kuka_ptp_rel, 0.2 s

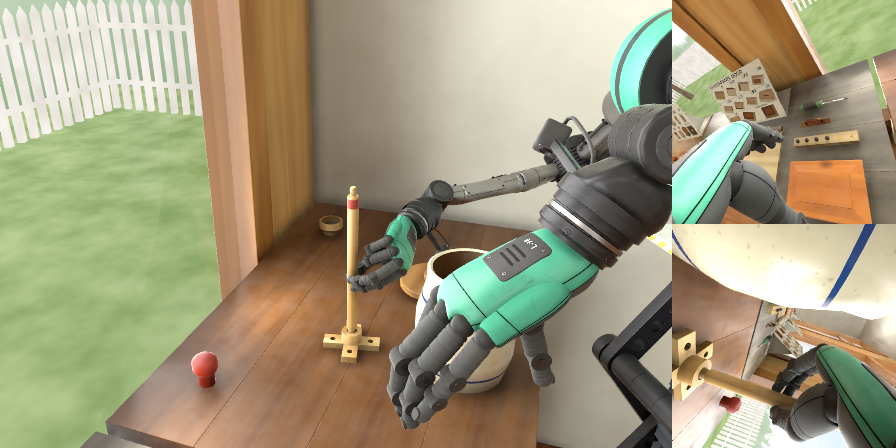R joints -2 42 -10 104 94 -29 -131, 526 -230 139, 92 2 -39, 0 100 5, 12, tips 14 32 124, 24 59 125, 6 59 125, -10 44 56, -22 42 51. L joints 48 41 -18 105 42 -98 24, 539 280 340, 0 0 -100, -100 0 0, 96, tips 15 12 123, 21 -106 124, 4 -106 125, -13 -107 122, -28 -104 102. Torso joints 347. Base. Camera 710 626 652, -16 -89 -42, -98 18 -1

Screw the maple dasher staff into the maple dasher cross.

R: PTP_REL {A1 0.19, A2 -0.06, A3 -0.02, A4 -0.06, A5 0.19, A6 -0.24, A7 -0.26}
R: GRIP(0.0)
R: SET_thumb({thumb_x -3.1, thumb_y -17.0, thumb_z 6.5})
R: SET_index({index_x 2.4, index_y 8.1, index_z 3.0})
R: SET_middle({middle_x 0.8, middle_y 8.5, middle_z 4.0})
